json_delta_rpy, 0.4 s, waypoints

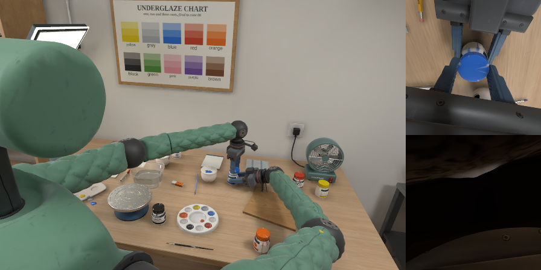R 1014 -6 779, 1 94 -35, -100 1 0, 52. L 1016 -6 833, 0 0 -100, -100 8 0, 46. Base. Camera -60 -326 1501, 83 38 -40, 43 -90 2

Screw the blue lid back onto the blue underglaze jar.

{"right": {"position": {"x": -0.3, "y": -0.4, "z": 0.9}, "rotation": {"roll": 0.1, "pitch": -0.3, "yaw": -0.2}, "grip": 0.38}, "left": {"position": {"x": -2.0, "y": 1.6, "z": -2.8}, "rotation": {"roll": 0.0, "pitch": -0.4, "yaw": 0.8}, "grip": 0.33}, "base": {"forward": -0.1, "left": 0.1, "turn_left": 0.0}}
